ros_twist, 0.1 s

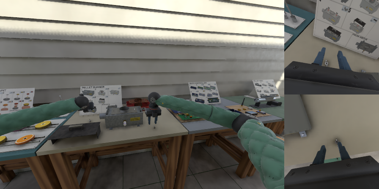R 767 -219 57, 7 0 -100, 1 -100 0, 40. L 977 298 116, 77 13 -62, 17 -99 0, 40. Base. Camera 156 -18 492, 93 -18 -31, -19 -98 0

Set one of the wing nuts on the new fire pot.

right_twist: {linear: {x: -0.004, y: -0.053, z: -0.023}, angular: {x: 0.02, y: 0.18, z: 0.01}}
right_gripper: {position: 0.040}
left_twist: {linear: {x: 0.000, y: 0.000, z: 0.000}, angular: {x: 0.00, y: 0.00, z: 0.00}}
left_gripper: {position: 0.040}
cmd_vel: {linear: {x: 0.000, y: 0.000}, angular: {z: 0.00}}
